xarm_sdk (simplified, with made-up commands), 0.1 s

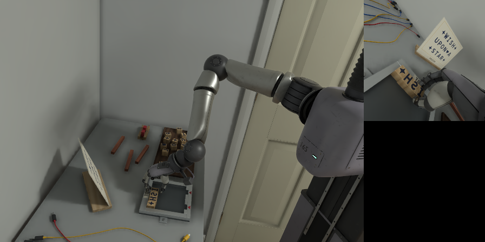R 484 -197 829, 5 -2 -100, 93 -35 5, 24, tips 12 20 105, 20 56 106, 5 56 106, -9 37 46. Base. Camera 681 500 1495, -30 -82 -48, -95 27 14
arm.set_servo_cartesian([483.9, -197.4, 828.9, 177.0, 0.3, 69.3])
arm.set_gripper_position(249)
arm.move_thumb(12.5, 19.8, 104.7)
arm.move_index(20.5, 55.7, 105.9)
arm.move_middle(5.0, 56.2, 105.5)
arm.move_ring(-9.1, 36.6, 46.4)
base.move(0.0, 0.0, 0.0)

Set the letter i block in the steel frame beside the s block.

arm.set_servo_cartesian([484.1, -197.3, 831.1, 177.0, 0.3, 69.3])
arm.set_gripper_position(307)
arm.move_thumb(12.6, 17.5, 104.7)
arm.move_index(20.5, 59.1, 106.0)
arm.move_middle(5.0, 59.6, 105.6)
arm.move_ring(-8.6, 36.1, 46.8)
